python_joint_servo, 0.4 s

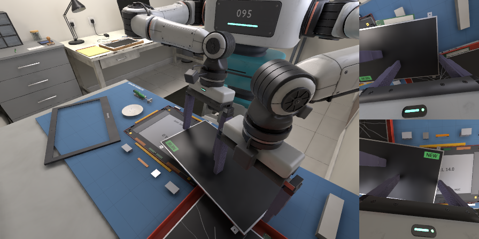R joints 91 8 -95 97 -102 87 -72, 436 30 67, 21 -2 -98, -31 -95 -4, 128. L joints 100 34 -108 82 -79 78 -153, 535 196 67, 0 -3 -100, 31 95 -3, 128. Torso joints 357. Base. Camera 793 226 443, -63 -48 -61, -59 80 -2
right.servo_j([1.583, 0.134, -1.651, 1.694, -1.776, 1.513, -1.250])
right.gripper.move(0.128)
left.servo_j([1.738, 0.596, -1.885, 1.426, -1.378, 1.360, -2.666])
left.gripper.move(0.128)
torso.move(0.357)
base.move(0.000, 0.000, 0.000)

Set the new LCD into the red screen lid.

right.servo_j([1.588, 0.366, -1.668, 1.915, -1.797, 1.483, -1.333])
left.servo_j([1.728, 0.482, -1.867, 1.504, -1.384, 1.330, -2.396])
